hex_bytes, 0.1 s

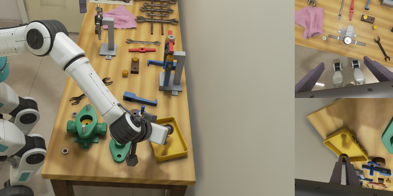R 110 787 600, 47 70 54, -85 19 49, 11. L -216 626 1076, 0 100 0, 37 0 -93, 128. Base. Camera 863, 5 73 68, 100 -7 0

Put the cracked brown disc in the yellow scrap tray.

84C810842800800800F1E800800800800800800000800800800
